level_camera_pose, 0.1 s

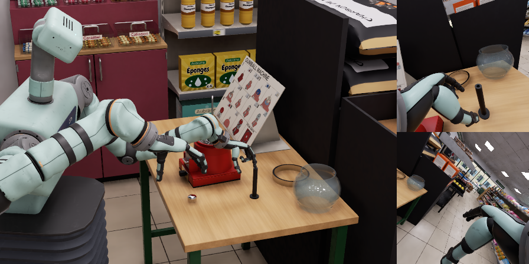R -39 626 1138, 20 97 11, 97 -21 9, 81, tips 13 -10 103, 18 89 104, 3 90 105. L 163 937 1738, 32 87 -38, -82 5 -57, 35, tips 12 -7 104, 13 -71 106, 5 -36 62. Base. Camera 1037, 0 42 91, 100 0 0
R490657534520597511597479509081t500500500i500500500m500500500 L541734684532587462418505443035t500500500i500500500m500500500 B500500500

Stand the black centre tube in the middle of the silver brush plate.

L543741682535586464421505438035
